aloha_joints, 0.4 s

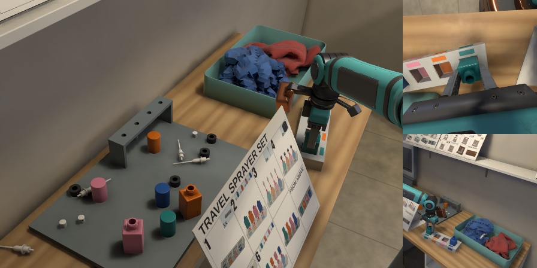R joints 43 -9 120 0 69 -66, 415 -325 77, 0 0 -100, -39 92 0, 42. Base. Camera 78 595 824, 49 -61 -63, -75 -66 5
[0.742, -0.159, 2.093, -0.004, 1.208, -1.146, 0.38, 0.000, 0.000, 0.000]

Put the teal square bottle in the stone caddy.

[0.743, -0.158, 2.094, -0.004, 1.207, -1.147, 0.49, 0.000, 0.000, 0.000]
